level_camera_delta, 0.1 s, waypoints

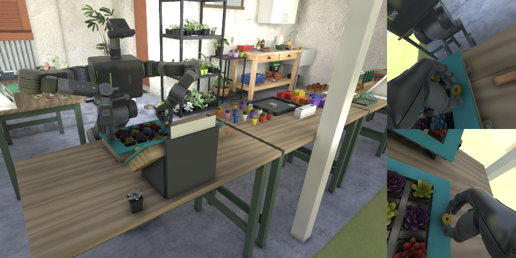R -382 541 1078, -1 100 0, 25 0 -97, 31, tips 14 23 124, 23 68 125, 7 69 125, -10 42 59, -22 41 53. L -134 538 1270, 0 100 0, 74 0 -67, 30, tips 16 -24 125, 23 -68 126, 7 -69 125, -10 -42 59, -21 -40 53. Base. Camera 627, 1 41 91, 100 -3 0

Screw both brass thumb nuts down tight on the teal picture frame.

R500500501500408500500t501501500i500502500m500501500r500499506l502498506 L500500501499408500501t500500500i500499500m500499500r500501506l500500504 B501500500
